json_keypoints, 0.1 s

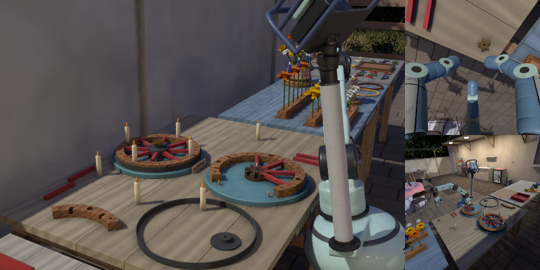R 149 -580 261, 0 -1 -100, -7 -100 0, 40, tips 0 -29 146, 24 14 147, -24 14 146. Base. Camera -288 1369 753, 46 -82 -34, -87 -49 1
{"arm": {"points": [148.2, -579.3, 381.4, 150.9, -550.0, 261.3, 146.5, -609.9, 261.6], "thumb": [0.0, -28.5, 146.0], "index": [24.0, 14.0, 146.6], "middle": [-23.8, 14.3, 146.3]}, "base": [0.0, 0.0, 0.000]}

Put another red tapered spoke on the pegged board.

{"arm": {"points": [147.9, -578.8, 381.9, 150.6, -549.6, 261.7, 146.2, -609.4, 262.0], "thumb": [0.0, -29.0, 146.7], "index": [24.3, 14.0, 146.4], "middle": [-23.8, 14.3, 146.2]}, "base": [-0.1, 33.6, -0.002]}
